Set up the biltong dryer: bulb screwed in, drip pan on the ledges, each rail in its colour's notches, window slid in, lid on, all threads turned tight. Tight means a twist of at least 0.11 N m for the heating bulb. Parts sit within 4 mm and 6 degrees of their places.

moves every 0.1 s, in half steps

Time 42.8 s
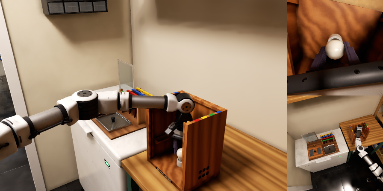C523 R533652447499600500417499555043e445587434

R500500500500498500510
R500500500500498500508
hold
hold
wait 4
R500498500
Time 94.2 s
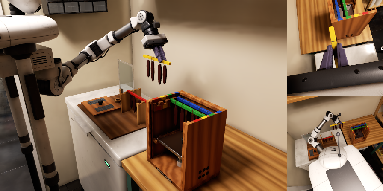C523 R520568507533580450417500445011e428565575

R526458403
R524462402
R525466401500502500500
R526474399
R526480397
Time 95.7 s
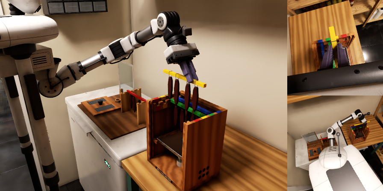C523 R539571433533580450416501446011e468556528

R501596503
R499582502
R497560501
R497538501
R499518502
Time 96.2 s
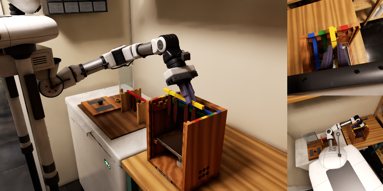C523 R539588433533580449416500446011e468566533

hold
R500500500
hold
R500500500
R500510500498498499500
R499522502
R499528502
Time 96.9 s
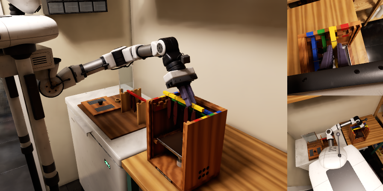C523 R539591433534579449416500445011e468567534

R500528500498500499500
R500528500
R500528500
R498524499
R498518499
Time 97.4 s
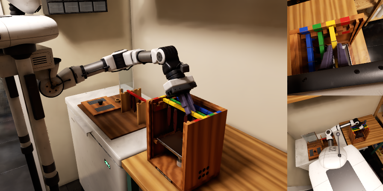C523 R539598433534578448416500445011e468571536

R499516502
R501514503
R500508500
R500504500500500500500
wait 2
R500502500498500499513
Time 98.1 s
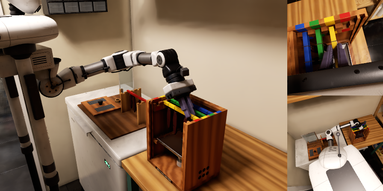C523 R539601433534579449416500445011e468572536

hold
hold
hold
hold
R501486498
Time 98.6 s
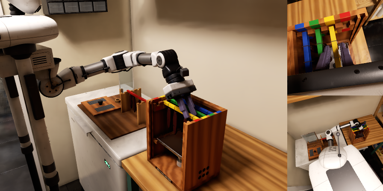C523 R539601434534579448416500445024e468573537

R500470500
R499448502
R498430506
R487436531
R472458566502500501503
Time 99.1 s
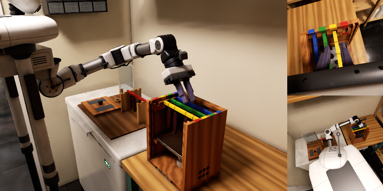C523 R537586438534579448417500445024e467566537

R465484592e460508571
R461502598
R460512600
R460514600502500501500
R460514600
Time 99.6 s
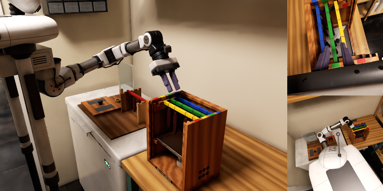C523 R526587465534579449417501445027e452570558

R460518600
R461522598501500503500
R461526597
R461530597
R461534597
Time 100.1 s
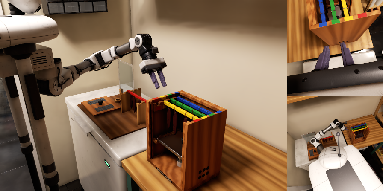C523 R515594492533580450417500445027e433579575

R462536595502500501500
R462534595
R462534595
R462534595502500501500
R462536595
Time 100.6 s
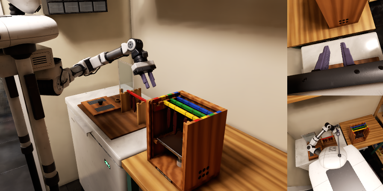C523 R504604518533580450417500444027e412591584

R464536595501500503500
R464536595
R462534595502500501500
R465530587
R471526575502500501500
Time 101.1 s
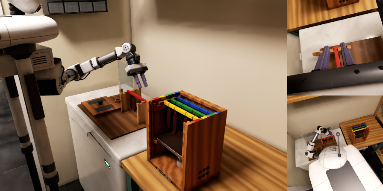C523 R494613543533581451417500444027e394600586

R478522556
R485516537
R493508521
hold
R500500500502500501500
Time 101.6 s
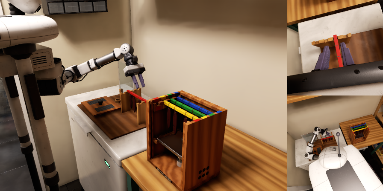C523 R491616550532581451417500445027e389602585

hold
hold
R500512500
R500528500
R500540500
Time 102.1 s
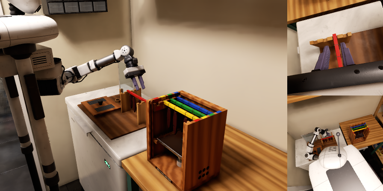C523 R491620550532581452417500445027e388604585

R499548502
R500548500
R500542500
R500536500
R500530500
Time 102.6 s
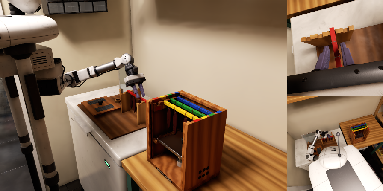C523 R491631550532581452417500445027e386610584

R500520500
hold
hold
R500500500500500500473
hold
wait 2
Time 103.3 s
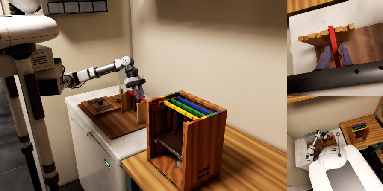C523 R491633550532581452417500445016e386612583

hold
hold
hold
hold
R500484500e504496501
R500464500e509488503
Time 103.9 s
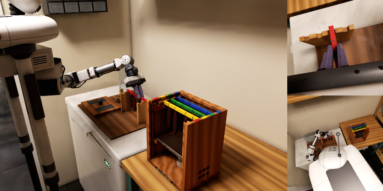C523 R491631550532581452417500445011e386611583

R500442500
R498424499
R500406500
R500396500
R501392498
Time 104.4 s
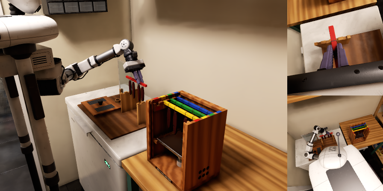C523 R491607550532581452417500445011e390599586

R502394488
R510406465
R519422441
R526438422
R530452411
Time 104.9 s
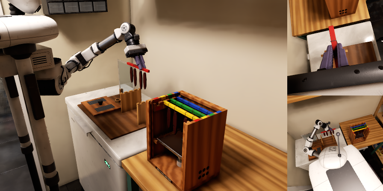C523 R496585536532582452417500444011e400583586

R532456405
R530456404499502502500
R529458406
R531458407500500500500
R531456407
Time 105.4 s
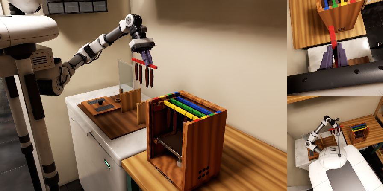C523 R504573510531582452417500445011e416570580

R529456406
R529458406
R531458407
R532460405
R531466403
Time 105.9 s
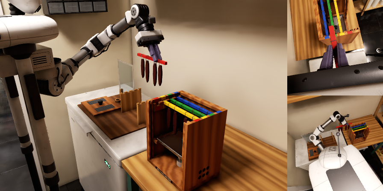C523 R513562484532582452417500445011e433556568

R531472401e564468440
R533478401e574492435
R534486399e574498431
R534490399e573506426
R532490399500500500500e567500420
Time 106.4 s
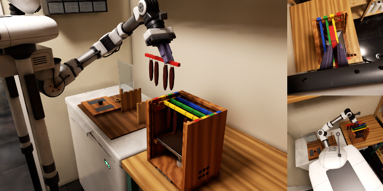C523 R522557457532582452417500445011e452552550

R532492399e556492416
R534492398e556500409
R533498401e551506412
R528528416
R522562440
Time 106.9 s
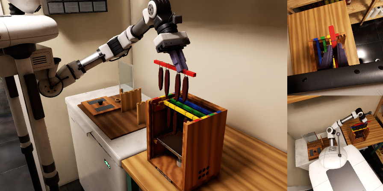C523 R530560431532582452417500445011e466553527

R513588469
R505600491
R499596502
R497582503
R499558502
